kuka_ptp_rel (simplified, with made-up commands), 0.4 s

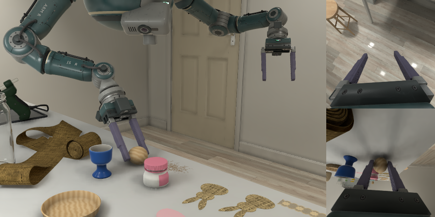R joints -13 44 -38 115 -16 -55 72, 302 -236 22, 66 -9 -75, 14 99 0, 41. L joints 12 58 -1 85 83 -82 119, 360 345 156, 30 -41 -86, -84 -55 -4, 80. Torso joints 582. Camera 888 -720 311, -69 68 -23, 70 71 0

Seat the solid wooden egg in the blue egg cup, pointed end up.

R: PTP_REL {A1 -0.03, A2 0.23, A3 0.11, A4 0.56, A5 0.26, A6 -0.39, A7 -0.13}
R: GRIP(32.3)
